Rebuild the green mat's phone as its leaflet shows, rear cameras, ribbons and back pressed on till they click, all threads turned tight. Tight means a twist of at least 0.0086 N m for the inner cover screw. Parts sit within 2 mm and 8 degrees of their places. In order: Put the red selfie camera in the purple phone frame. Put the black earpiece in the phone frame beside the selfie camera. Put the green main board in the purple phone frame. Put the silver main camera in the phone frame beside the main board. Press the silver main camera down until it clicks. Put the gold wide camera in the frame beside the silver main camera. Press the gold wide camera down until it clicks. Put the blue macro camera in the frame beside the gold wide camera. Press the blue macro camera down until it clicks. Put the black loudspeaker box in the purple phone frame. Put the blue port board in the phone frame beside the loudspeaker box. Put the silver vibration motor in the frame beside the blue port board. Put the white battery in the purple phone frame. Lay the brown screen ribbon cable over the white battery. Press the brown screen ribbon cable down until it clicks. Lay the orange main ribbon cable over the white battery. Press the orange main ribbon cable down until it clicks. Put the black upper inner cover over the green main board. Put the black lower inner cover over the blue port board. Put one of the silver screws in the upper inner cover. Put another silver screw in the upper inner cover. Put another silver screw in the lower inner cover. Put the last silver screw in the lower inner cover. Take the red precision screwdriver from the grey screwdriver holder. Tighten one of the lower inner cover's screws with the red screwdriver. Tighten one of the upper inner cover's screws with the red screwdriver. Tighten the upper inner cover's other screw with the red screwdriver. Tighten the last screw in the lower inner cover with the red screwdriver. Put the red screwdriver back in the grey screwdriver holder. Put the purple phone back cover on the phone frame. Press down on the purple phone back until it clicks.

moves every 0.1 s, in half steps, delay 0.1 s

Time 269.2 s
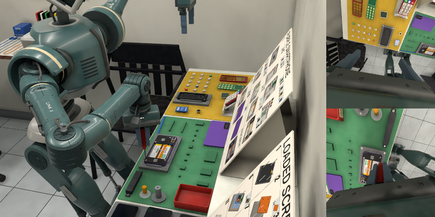C531 R470668477500600500400500495014e433618412 L514612592499600500471500404110e462563646

R502504499499616498500
R500504500500616500500
R500504500500614500500
R500504500500614500500
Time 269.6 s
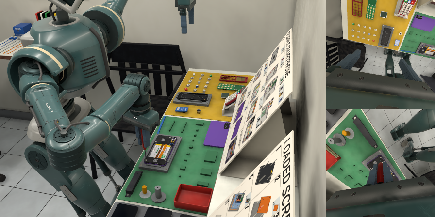C531 R470668477500600501429500570014e433619412 L514612592499600500471500404110e462562646

R500504500500614500500
R500504500501614502500e500502500
R500504500501614502500
R500504500501614502500
